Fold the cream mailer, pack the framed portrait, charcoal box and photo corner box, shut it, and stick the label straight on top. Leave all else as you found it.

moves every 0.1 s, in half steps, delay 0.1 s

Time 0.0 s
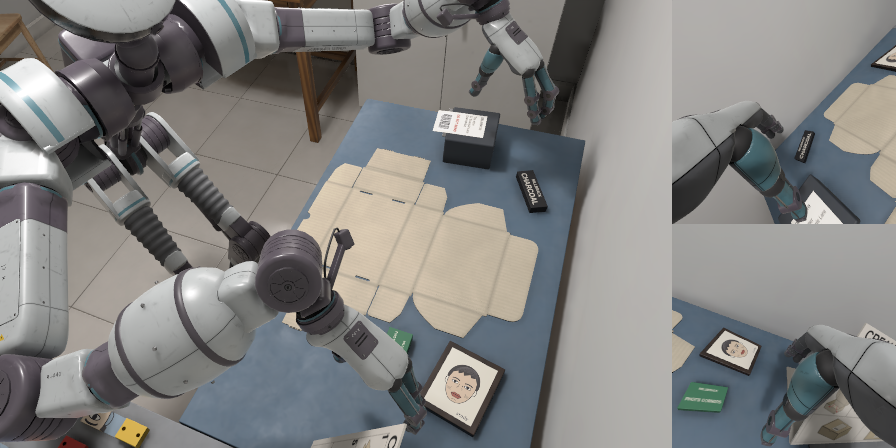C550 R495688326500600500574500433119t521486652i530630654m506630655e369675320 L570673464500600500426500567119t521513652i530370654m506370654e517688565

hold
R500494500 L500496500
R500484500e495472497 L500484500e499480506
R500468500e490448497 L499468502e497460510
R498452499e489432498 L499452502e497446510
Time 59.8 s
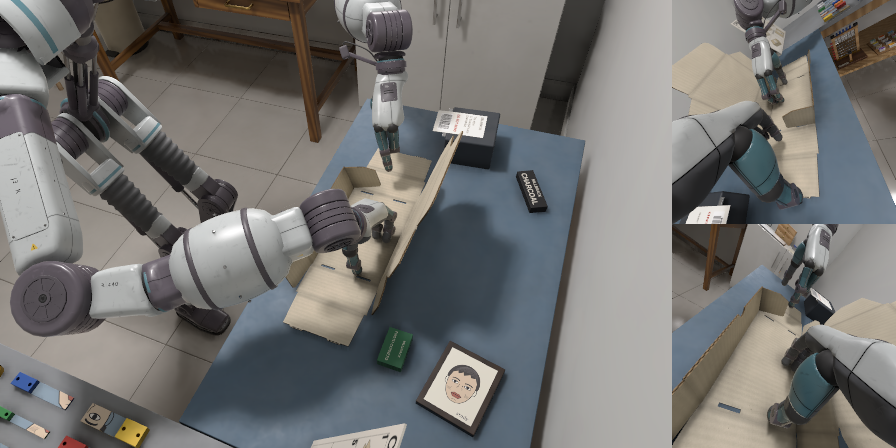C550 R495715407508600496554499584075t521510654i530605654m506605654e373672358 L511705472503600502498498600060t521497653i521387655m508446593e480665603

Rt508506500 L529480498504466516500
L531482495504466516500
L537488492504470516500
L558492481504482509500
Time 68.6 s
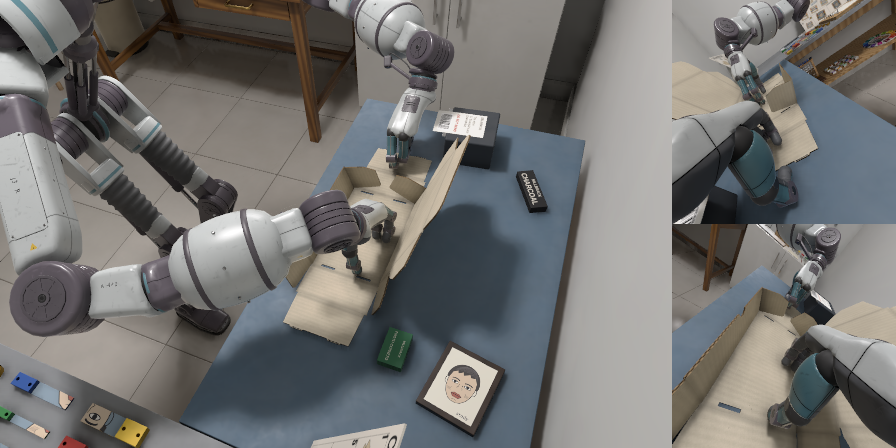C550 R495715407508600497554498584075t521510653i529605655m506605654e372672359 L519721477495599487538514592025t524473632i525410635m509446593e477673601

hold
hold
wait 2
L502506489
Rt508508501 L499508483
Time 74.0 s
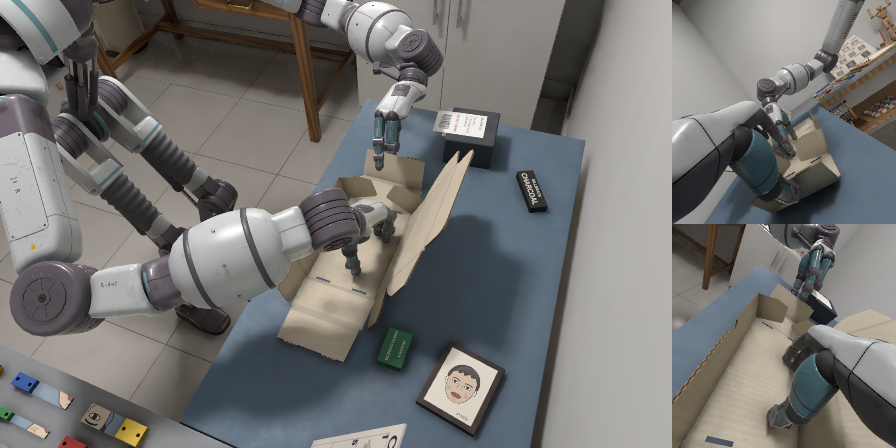C550 R495715407507600496555499584081t521508653i530613654m506605654e372671358 L509700457485583445532556576055t522494653i521391655m509446593e471684598

Ri499481500
Rt503516500i499481501 Lt499499500
Rt503517500i499481501
Lt499498501
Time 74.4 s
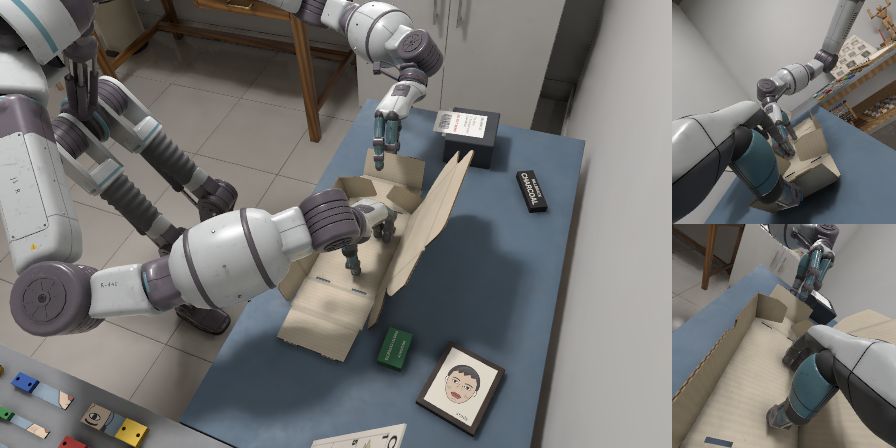C550 R495715407508600496555499583079t521507653i529608654m506605654e372672358 L509700457485582445532556576057t522496653i521391655m509446593e471684598

Rt503518500i500483500 L510504503t499497501
L515500514501500498500
L520496521t500497500
Rt503519499 L520496521501500498500
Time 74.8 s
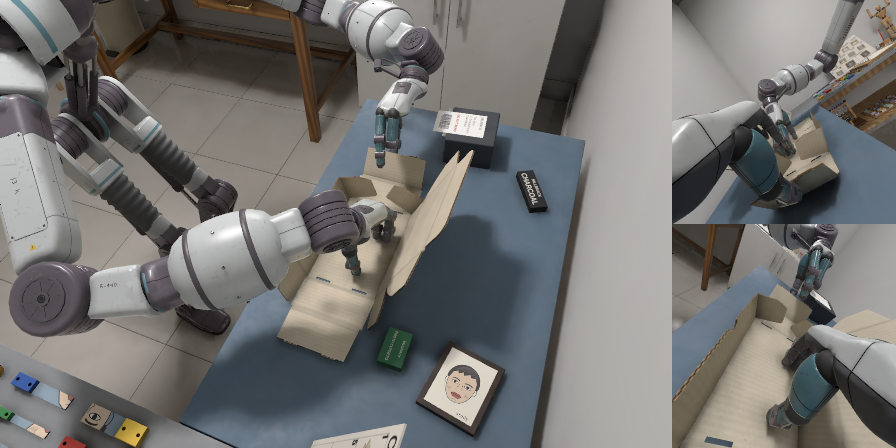C550 R495715407508600497555498583077t521508653i529605655m506605654e372672358 L510700459486583446533556576055t521494654i521391655m509446593e471683599

Ri501485499 L522500522503500499500
Rt503520499 L521510524507500500500t500501500
L521522524509500501500t500501500
Rt503520499 L520532521511500502500
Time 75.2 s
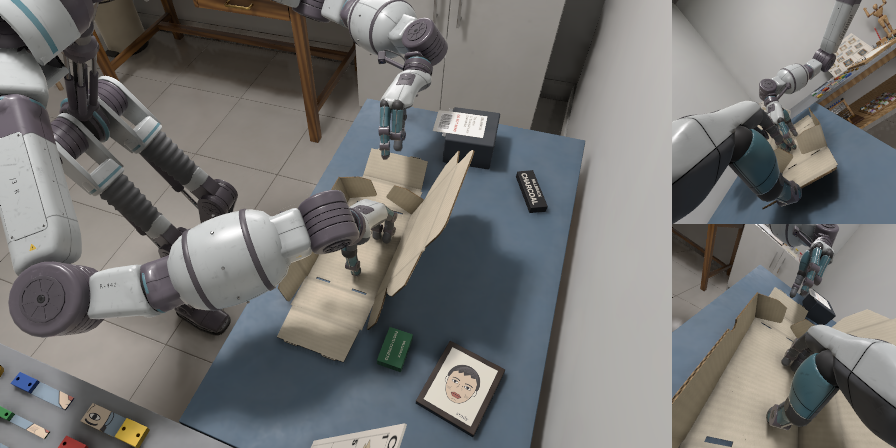C550 R495715407508600497555498583077t521508653i530605655m506605654e372672358 L513699465487584448533553578054t521493653i521391655m509446593e471681602

Rt503521499 L518542513512498503500
L514546504512500503500e506494497
Ri500487499 L508540498510500503500
hold
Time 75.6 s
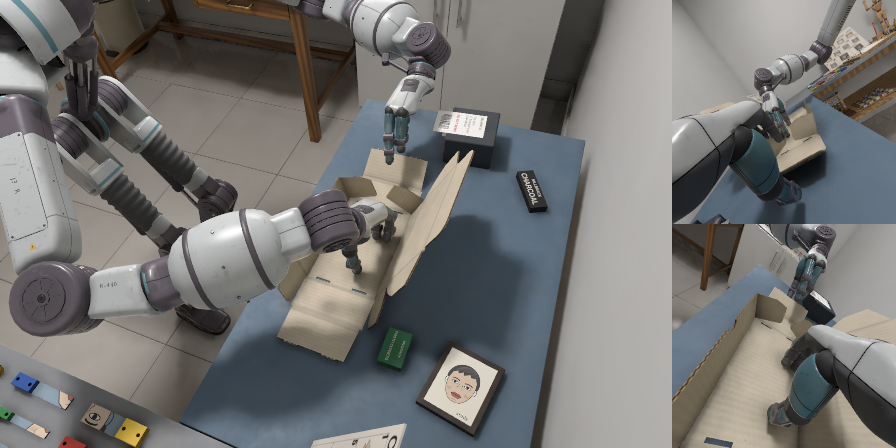C550 R496715407508600497556498583072t522513653i530604655m506605654e372672358 L515707468486588454532548582054t521493653i521391655m509446593e471680602

Rt502515500 L505510496
Rt501513500
Rt501510500i501490500
Rt500507500
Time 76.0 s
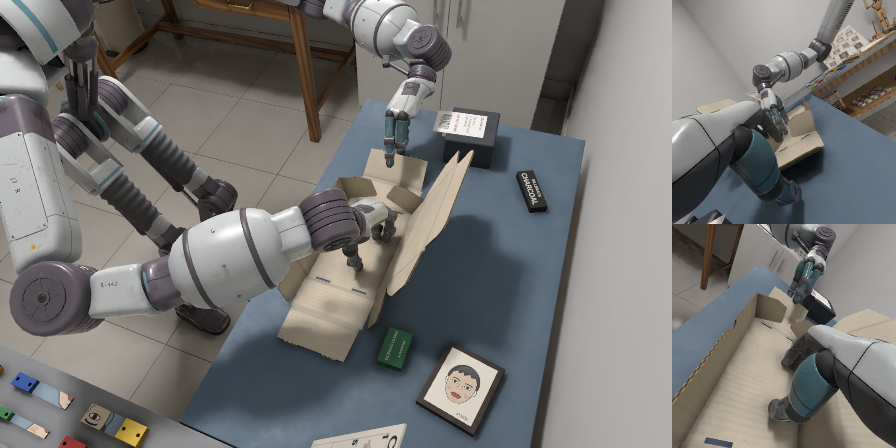C550 R496715407508600496556499583064t523519653i529602654m506605654e372672358 L515708468486588455532547582054t521493653i521391655m509446593e471680602

Rt500505500i501491500
Rt499503501i501492500
Rt499501501i501493500
Rt499500501
Rt498498501i501495501
Rt498497501
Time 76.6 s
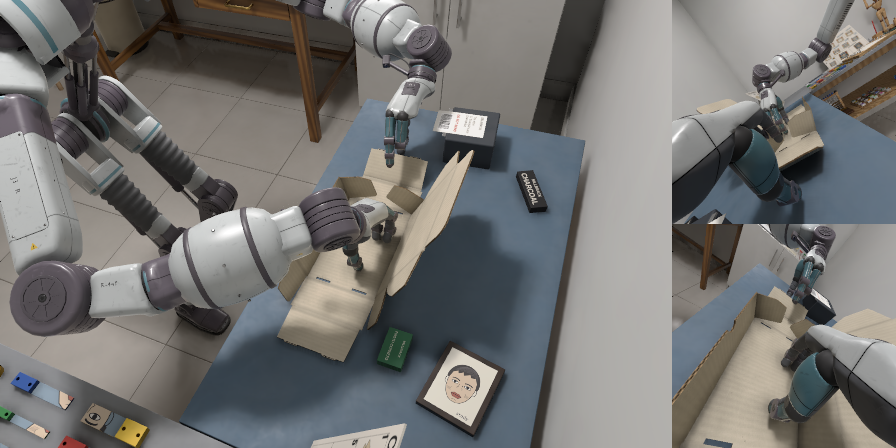C550 R496715407507600496556499583065t523518653i530601654m506605654e372672359 L515708468486588455532547582054t521493653i521391655m509446593e471680602

Rt497496501i501497501
Rt497494500
Rt497493500i501499500
Rt497491500i501500500
Rt496490500i501501500
Rt496489500i501502501
Rt496489500i501503501
Rt496488500i501505501
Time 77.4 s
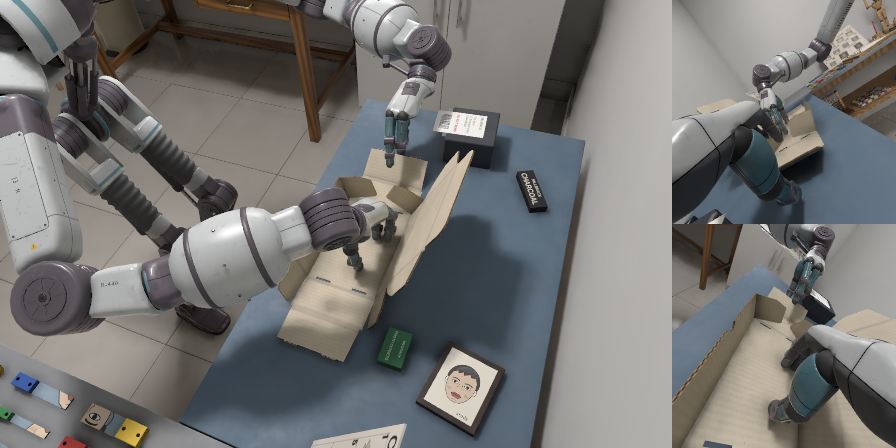C550 R496715407508600496556499583065t523517653i530600655m506605654e372672359 L515708468486588455532547582054t521493653i521391655m509446593e471680602

Rt495487500i501506501
Ri501507500
Rt495486499i501508500
Rt495485499i502509500
Rt495484499i502510500
Rt495483500i502511500 L504506493496500502500
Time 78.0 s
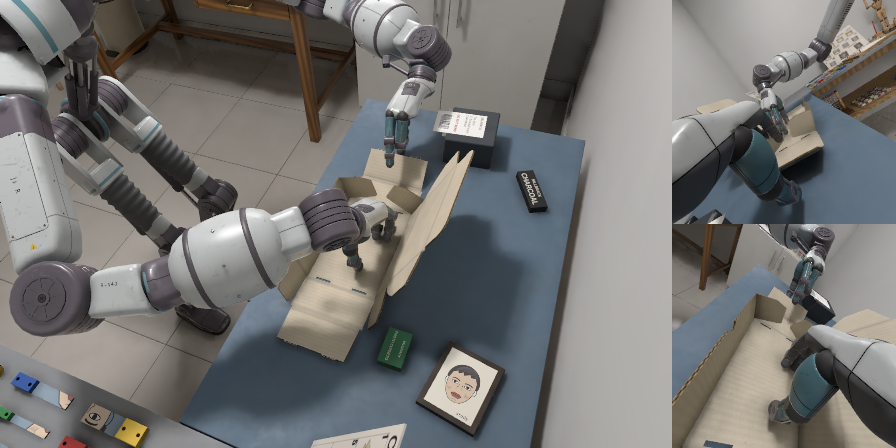C550 R496715407508600497556498583066t522517652i529601654m506605654e372672359 L515708468486588455532547582054t521493653i521391655m509446593e471680602

Rt495482500i502511500 L499508486486500508500
Rt495481500i502512500 L496510479478500510500
Rt495481500 L495510474477500512500
Rt496483500i501512500 L494508471479500511500
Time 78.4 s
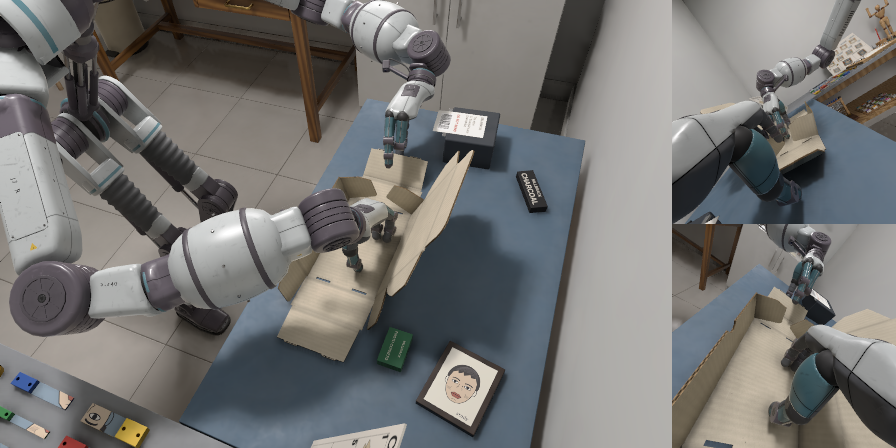C550 R496715407508600497556498583070t521514653i530602654m506605654e372672358 L514708466482583448530555578054t521493653i521391655m509446593e469684601

L493506473483500509500
Rt498487499i501512500 L495502474487500506500
Rt500490499 L495500476491500504500
Ri501512500 L495494476495500501500
